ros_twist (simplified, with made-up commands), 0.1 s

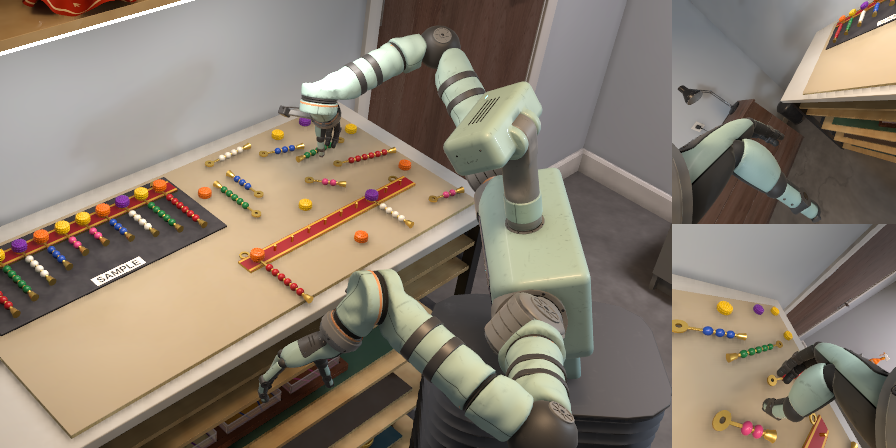R 453 -429 85, -1 0 -100, -35 -94 0, 32, tips 13 17 104, 18 62 106, 3 62 105. L 475 373 181, 0 0 -100, -96 -29 0, 81, tips 13 10 103, 18 -89 104, 3 -90 105. Base. Camera 485 1325 1227, -3 -79 -61, -100 -3 9

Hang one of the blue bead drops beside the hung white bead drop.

right_twist: {linear: {x: 0.158, y: -0.115, z: -0.016}, angular: {x: 0.07, y: -0.01, z: 1.27}}
right_gripper: {position: 0.033}
right_thumb: {thumb_x: 0.000, thumb_y: 0.000, thumb_z: 0.000}
right_index: {index_x: 0.000, index_y: 0.000, index_z: 0.000}
right_middle: {middle_x: 0.000, middle_y: 0.000, middle_z: 0.000}
left_twist: {linear: {x: 0.004, y: 0.000, z: -0.002}, angular: {x: 0.00, y: 0.00, z: 0.00}}
left_gripper: {position: 0.081}
left_thumb: {thumb_x: 0.000, thumb_y: 0.000, thumb_z: 0.000}
left_index: {index_x: 0.000, index_y: 0.000, index_z: 0.000}
left_middle: {middle_x: 0.000, middle_y: 0.000, middle_z: 0.000}
cmd_vel: {linear: {x: 0.000, y: 0.000}, angular: {z: 0.00}}
